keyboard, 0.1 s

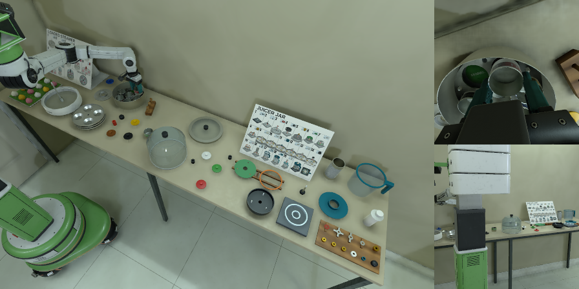R -492 1090 1305, 0 100 0, 84 0 -54, 52. Base. Camera 1977, 3 79 62, 100 -4 0

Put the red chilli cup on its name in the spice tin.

> x12
